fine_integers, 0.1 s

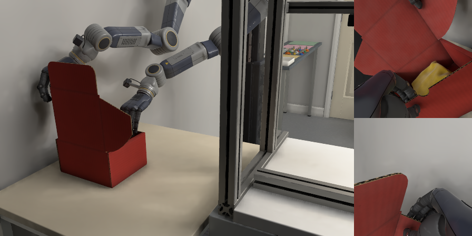R 746 -315 244, 40 6 -92, 44 -89 13, 15, tips 15 31 125, 21 61 125, 4 62 125, -12 62 122, -35 59 109. L 586 -159 101, 34 2 -94, -94 -4 -34, 0, tips 15 -42 122, 21 -54 124, 4 -56 124, -13 -58 122, -27 -62 110. Base. Camera 1452 559 549, -81 -49 -34, -51 86 -3
74584,-31469,24421,29468,7357,6346,1512,1487,3150,12456,2066,6142,12541,401,6181,12511,-1242,6206,12162,-3531,5921,10931,58576,-15903,10103,-20749,19788,-3365,0,1525,-4222,12241,2080,-5448,12408,440,-5632,12410,-1288,-5794,12214,-2710,-6236,10975,0,0,0

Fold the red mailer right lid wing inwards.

74455,-31382,24406,29620,6657,6648,12,1604,3543,12390,2063,6123,12517,403,6144,12514,-1240,6166,12169,-3587,5764,10894,58580,-15869,10124,-20776,19722,-3363,0,1742,-6111,11430,2027,-4395,12003,486,-5278,12284,-1219,-5488,12115,-2676,-5883,10844,-18,5,1
